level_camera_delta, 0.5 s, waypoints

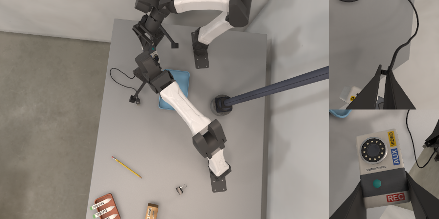R -48 877 389, -44 81 -38, -52 -57 -63, 60. L -110 879 285, -34 76 56, -68 -61 41, 10. Camera 1845, 2 99 13, 100 -2 0

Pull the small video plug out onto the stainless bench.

R539510469479521473490 L516522495514495462490
